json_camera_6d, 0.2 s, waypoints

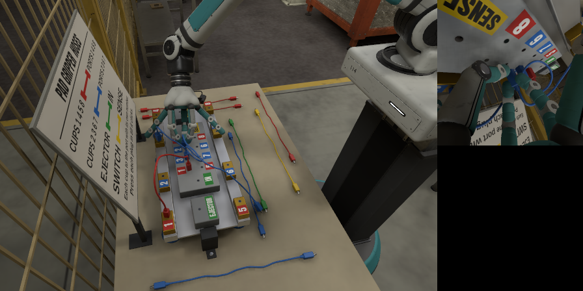R -101 -19 768, 4 99 12, 4 11 -99, 13, tips 0 -14 147, 113 -37 129, 11 10 146, -11 9 146, -113 -37 129. Base. Camera 668, 1 -69 -73
{"arm": {"position": [-0.101, -0.019, 0.768], "rotation": [0.999, -0.045, 0.031, 0.036, 0.114, -0.993], "gripper": 0.013, "thumb": [0.000, -0.014, 0.147], "index": [0.113, -0.037, 0.129], "middle": [0.011, 0.010, 0.146], "ring": [-0.011, 0.009, 0.146], "little": [-0.113, -0.037, 0.129]}, "base": [0.000, 0.000, 0.000]}

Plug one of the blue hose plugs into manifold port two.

{"arm": {"position": [-0.101, -0.016, 0.771], "rotation": [0.999, -0.043, 0.032, 0.036, 0.113, -0.993], "gripper": 0.023, "thumb": [0.000, -0.015, 0.147], "index": [0.113, -0.037, 0.129], "middle": [-0.027, 0.004, 0.125], "ring": [0.027, 0.004, 0.125], "little": [-0.112, -0.036, 0.130]}, "base": [0.000, 0.000, 0.000]}
